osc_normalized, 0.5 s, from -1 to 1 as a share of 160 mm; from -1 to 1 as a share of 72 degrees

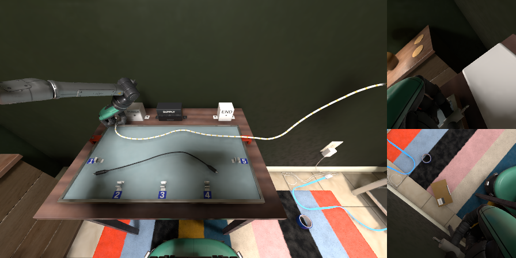R 537 -580 240, 74 3 -67, -67 -3 -74, 0, tips 18 35 106, 19 57 107, 6 45 63, -10 43 56, -22 41 51. L 595 354 12, -3 9 -100, 5 -99 -9, 1, tips 19 -35 106, 19 -56 107, 7 -45 62, -10 -43 56, -22 -42 51. Base. Head 0 35. Camera 170 0 430, 69 0 -72, 0 -100 0

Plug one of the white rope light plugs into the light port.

[0.000, 0.000, 0.000, 0.000, 0.000, 0.000, 0.99, 0.007, 0.000, -0.005, 0.000, -0.001, 0.007, 0.000, 0.000, 0.000, 0.000, 0.000, 0.000, 0.000, 0.000, 0.000, 0.054, 0.004, 0.001, 0.000, 0.007, -0.078, 1.00, -0.007, 0.006, 0.001, 0.002, 0.001, -0.006, 0.000, 0.000, 0.000, 0.000, 0.000, 0.000, 0.000, 0.000, 0.000, 0.000, 0.000, 0.000, 0.000, 0.000]
